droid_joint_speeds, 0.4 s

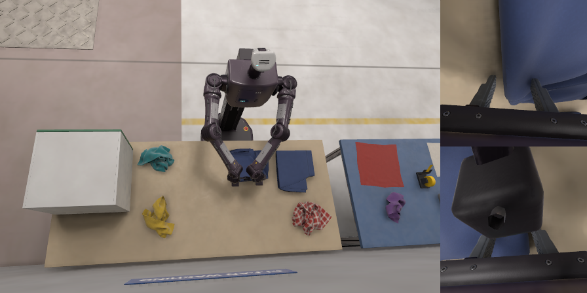R joints 86 7 -128 56 -46 32 61, 553 -41 844, -15 26 -95, 99 -1 -16, 55. L joints 83 -9 -139 40 -72 27 50, 550 127 843, -15 31 -94, -99 1 16, 55. Torso joints 802. Base. Camera 952 -368 2686, -33 11 -94, 4 99 10

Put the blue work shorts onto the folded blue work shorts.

[-0.05, -0.03, -0.02, -0.08, 0.02, 0.02, -0.02, 0.50, -0.08, -0.05, -0.05, -0.15, 0.00, 0.04, -0.05, 0.50, -0.001, 0.000, 0.000, 0.000]
